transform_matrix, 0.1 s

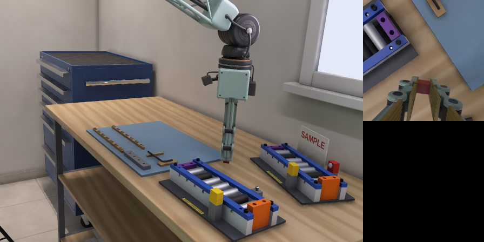R 1090 -227 70, 0 0 -100, 68 73 0, 23. Base. Camera 421 -951 429, 55 79 -27, 83 -56 6
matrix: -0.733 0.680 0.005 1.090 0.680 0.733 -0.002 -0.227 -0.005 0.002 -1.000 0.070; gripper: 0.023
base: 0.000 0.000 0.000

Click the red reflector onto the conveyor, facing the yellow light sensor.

matrix: -0.441 0.898 -0.004 1.079 0.898 0.441 0.001 -0.257 0.002 -0.003 -1.000 0.078; gripper: 0.012
